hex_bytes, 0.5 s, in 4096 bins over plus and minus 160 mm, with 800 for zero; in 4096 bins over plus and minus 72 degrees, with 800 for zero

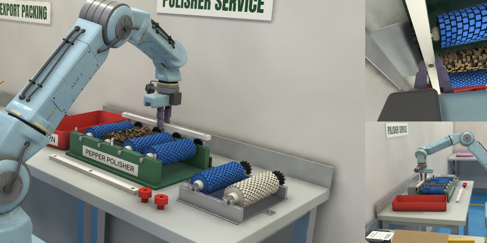R -28 306 1328, 0 100 1, -65 1 -76, 17. Camera 404, 2 22 98, 100 -7 0

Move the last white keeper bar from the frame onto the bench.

7F2CA86D5800800800FFF
